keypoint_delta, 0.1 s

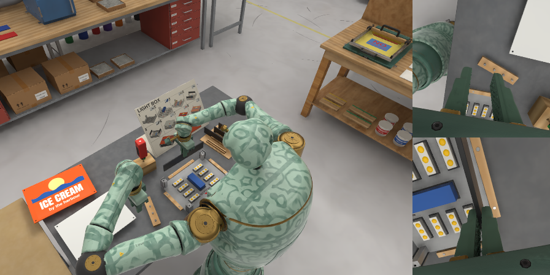R -52 1163 964, 0 100 -1, -66 1 75, 4. L -210 998 564, 0 100 -1, -70 0 71, 25. Base. Camera 1305, 4 73 68, 100 -5 0

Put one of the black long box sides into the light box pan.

R492516491498501505502500497 L500500500 B500500500
